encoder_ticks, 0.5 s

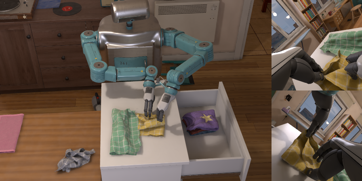R joints 99 -7 -95 88 27 -103 106, 568 82 240, 45 -5 -89, 86 -25 45, 31, tips 15 23 125, 21 69 125, 4 70 125. L joints 115 36 -100 84 86 -47 30, 654 128 284, 8 -14 -99, -90 41 -13, 0, tips 15 -38 125, 21 -50 125, 4 -49 126. Torso joints 241. Base. Camera 1980 -29 1600, -76 2 -65, 5 100 -2
3173,1969,972,3046,2350,874,3255,31,15,23,125,21,69,125,4,70,125,3354,2457,910,3001,3027,1511,2389,0,15,-38,125,21,-50,125,4,-49,126,241,0,0,2048

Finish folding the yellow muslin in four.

3173,1969,973,3043,2349,877,3253,24,15,28,124,21,65,125,4,66,125,3354,2457,910,3000,3027,1511,2389,0,15,-47,123,21,-44,124,5,-46,124,241,0,0,2048
